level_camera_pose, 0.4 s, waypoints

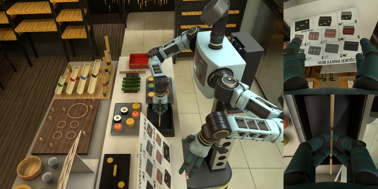R 59 1000 939, -1 100 1, 100 1 -6, 0, tips 19 -5 131, 19 9 131, -19 8 131, -19 -6 130. L 139 779 483, -33 94 8, -24 0 -97, 112, tips 19 66 131, 19 -66 131, -19 -66 131, -19 66 131. Base. Camera 1898, -3 68 73, 100 5 0
R515750485499600501600501494000t500500500i500500500m500500500r500500500 L535695371467594508476500403112t500500500i500500500m500500500r500500500 B500500500

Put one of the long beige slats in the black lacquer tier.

R515752483500600500600500496000t500517491i500474485m500476486r500521487
